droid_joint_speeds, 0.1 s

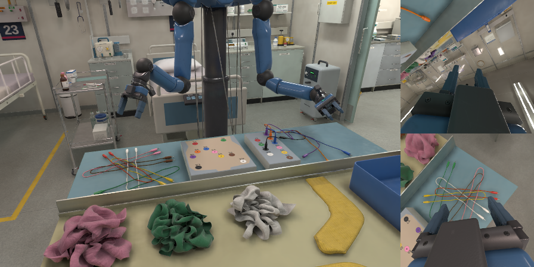R joints 42 3 122 0 -88 0, 431 -531 223, 45 -40 -80, -67 -74 0, 94. L joints 34 1 87 85 -47 49, 596 364 184, 97 -23 -8, 22 70 68, 40. Torso joints 805. Base. Camera 1573 -434 630, -89 17 -42, 20 98 -3

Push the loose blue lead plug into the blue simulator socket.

[0.00, 0.00, 0.00, 0.00, 0.00, 0.00, 0.00, -0.10, -0.02, 0.02, -0.55, 0.41, 1.01, 0.58, 0.000, 0.000, 0.000, 0.00]
